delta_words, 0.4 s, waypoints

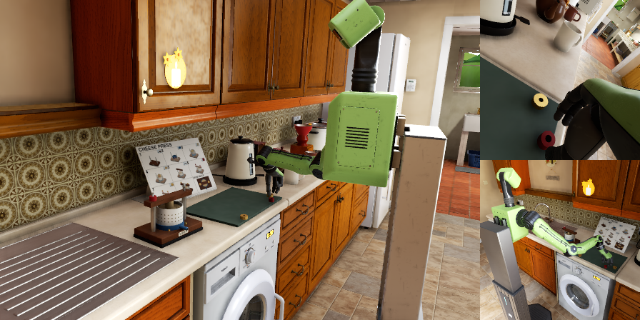R 173 546 1761, 0 100 0, 56 0 83, 39, tips 15 20 124, 24 74 125, 6 74 125, -10 40 66. Base. Camera 605, 1 22 98, 100 -4 0

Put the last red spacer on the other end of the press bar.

R down 33 ccw 6 open 1t500500500i500500500m500500500r500500500 B500500500
